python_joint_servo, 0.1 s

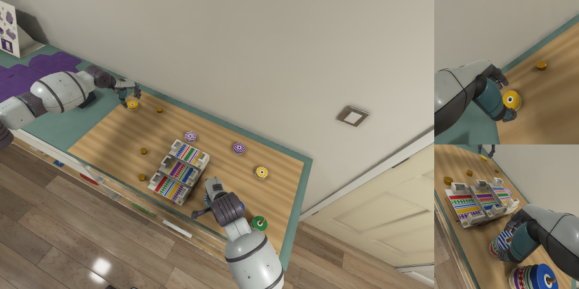R joints 48 49 -39 127 45 -75 24, 585 -149 98, 0 -1 -100, 85 53 0, 52, tips 21 21 153, 30 93 154, 6 93 154. L joints 87 51 -73 60 77 -45 4, 904 510 66, 0 -1 -100, -100 8 0, 73, tips 21 -11 153, 30 -104 155, 5 -105 154. Torso joints 509. Base. Camera 280 -222 944, 55 16 -82, 42 -90 10
right.servo_j([0.846, 0.863, -0.679, 2.221, 0.791, -1.304, 0.411])
right.gripper.move(0.052)
right.move_thumb(0.021, 0.021, 0.153)
right.move_index(0.030, 0.093, 0.154)
right.move_middle(0.006, 0.093, 0.154)
left.servo_j([1.513, 0.895, -1.281, 1.047, 1.336, -0.791, 0.067])
left.gripper.move(0.073)
left.move_thumb(0.021, -0.011, 0.153)
left.move_index(0.030, -0.104, 0.155)
left.move_middle(0.005, -0.105, 0.154)
torso.move(0.509)
base.move(0.000, 0.000, 0.000)

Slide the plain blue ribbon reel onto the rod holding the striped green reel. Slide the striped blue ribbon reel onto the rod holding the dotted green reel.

right.servo_j([0.845, 0.864, -0.679, 2.222, 0.792, -1.304, 0.411])
right.gripper.move(0.037)
right.move_thumb(0.022, 0.034, 0.151)
right.move_index(0.030, 0.087, 0.154)
right.move_middle(0.006, 0.089, 0.153)
left.servo_j([1.512, 0.892, -1.285, 1.043, 1.321, -0.789, 0.077])
left.move_index(0.030, -0.105, 0.155)
